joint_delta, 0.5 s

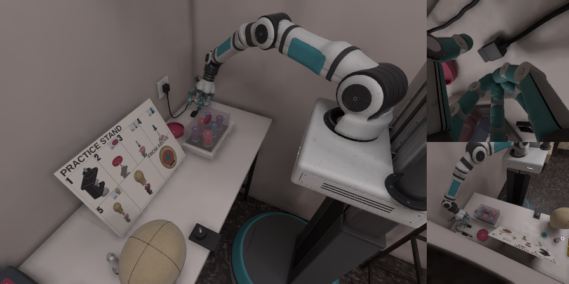R joints 31 78 52 27 58 130, 686 -261 58, 13 37 -92, -99 -3 -15, 34, tips 0 -59 146, 5 -5 142, 7 6 143, -5 5 142, -6 -6 143. Torso joints 836. Base. Camera 204 607 772, 30 -65 -70, -90 -44 3

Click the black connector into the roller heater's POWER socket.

R509537507568454481499t500500500i489507492m490489490r508489491l512508491 B500500500
